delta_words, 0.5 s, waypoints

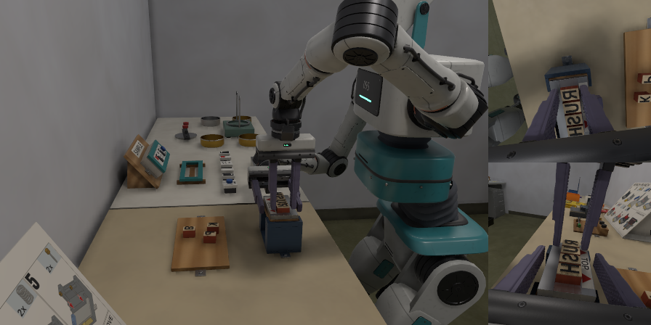R 92 410 891, 10 19 -98, -99 0 -11, 83. L 95 389 862, 1 100 0, -99 1 -10, 37. Base. Camera 505, 0 31 95, 100 0 0

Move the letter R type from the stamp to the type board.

R down 6 tipaway 0 close 33 L down 5 tipaway 0 close 23 B500500500
